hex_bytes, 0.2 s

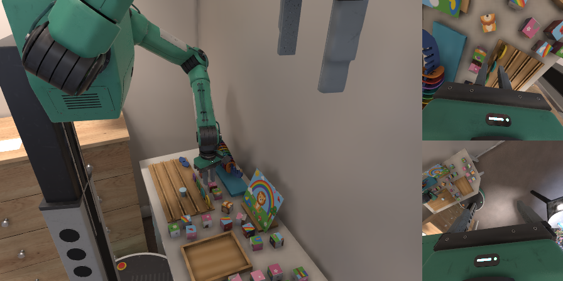R 96 89 307, 0 100 0, 11 0 -99, 110. L -22 772 967, 0 100 0, -80 0 -61, 25. Base. Camera 889, -1 52 86, 100 2 0

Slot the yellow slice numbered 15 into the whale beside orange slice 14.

8008058028008008000008368868AC7FF7FF9BBC65800800800
